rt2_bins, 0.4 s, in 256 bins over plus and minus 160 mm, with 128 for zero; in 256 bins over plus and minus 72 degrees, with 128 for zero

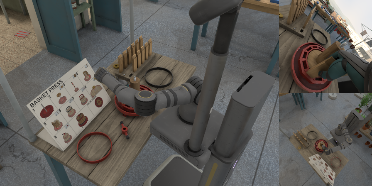R 446 108 130, 1 -1 -100, -28 -96 1, 14, tips 12 26 104, 18 52 106, 3 53 105. Base. Camera -308 763 1108, 49 -52 -70, -73 -69 0

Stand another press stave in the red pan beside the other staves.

0 128 128 128 128 128 128 173 128 125 128 128 132 128 128 131 128 128 128 128
